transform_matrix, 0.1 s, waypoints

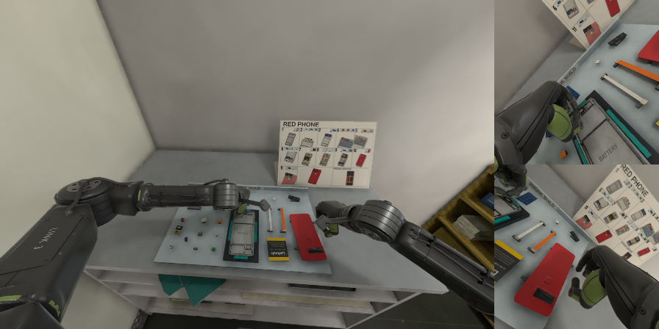R 425 -215 71, 1 1 -100, 99 14 1, 5, tips 17 33 106, 18 61 108, 6 44 75, -10 40 66, -21 39 60. L 493 48 37, 0 1 -100, -98 20 0, 0, tips 17 -38 106, 19 -54 108, 6 -43 74, -10 -40 66, -21 -39 60. Base. Camera 109 5 558, 79 6 -61, 7 -100 0
right matrix: -0.143 0.990 0.008 0.425 0.990 0.143 0.007 -0.215 0.005 0.009 -1.000 0.071; gripper: 0.005; thumb: 0.017 0.033 0.106; index: 0.018 0.061 0.108; middle: 0.006 0.044 0.075; ring: -0.010 0.040 0.066; little: -0.021 0.039 0.060
left matrix: -0.197 -0.980 0.003 0.493 -0.980 0.197 0.007 0.048 -0.007 -0.002 -1.000 0.037; gripper: 0.000; thumb: 0.017 -0.038 0.106; index: 0.019 -0.054 0.108; middle: 0.006 -0.043 0.074; ring: -0.010 -0.040 0.066; little: -0.021 -0.039 0.060
base: 0.000 0.000 0.000

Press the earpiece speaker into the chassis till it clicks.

right matrix: -0.143 0.990 0.008 0.426 0.990 0.143 0.006 -0.214 0.004 0.008 -1.000 0.071; thumb: 0.018 0.033 0.106; index: 0.018 0.062 0.108; middle: 0.006 0.044 0.074; little: -0.022 0.039 0.059
left matrix: -0.278 -0.960 0.004 0.493 -0.960 0.278 0.007 0.048 -0.008 -0.002 -1.000 0.035; index: 0.019 -0.051 0.108; ring: -0.010 -0.040 0.065
base: -0.001 0.000 0.000
